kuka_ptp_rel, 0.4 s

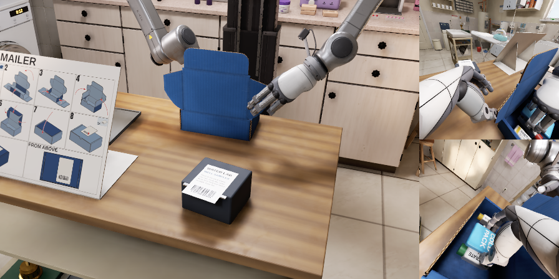R joints 82 26 -125 78 0 15 78, 580 48 844, 0 1 -100, 0 100 1, 55, tips 12 12 134, 27 82 135, 7 83 135, -11 46 60. L joints 79 56 -123 88 52 19 87, 679 186 936, -22 -60 -77, -94 34 0, 41, tips 14 -22 134, 26 -79 136, 7 -80 135, -10 -44 72. Torso joints 821. Base. Camera 1655 340 1410, -82 -24 -51, -29 96 1

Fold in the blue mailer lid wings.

R: PTP_REL {A1 -0.03, A2 0.04, A3 0.02, A4 -0.03, A5 0.00, A6 0.06, A7 -0.03}
R: GRIP(39.9)
L: PTP_REL {A1 -5.79, A2 3.56, A3 11.65, A4 9.25, A5 1.02, A6 -11.36, A7 -6.21}
L: GRIP(41.4)
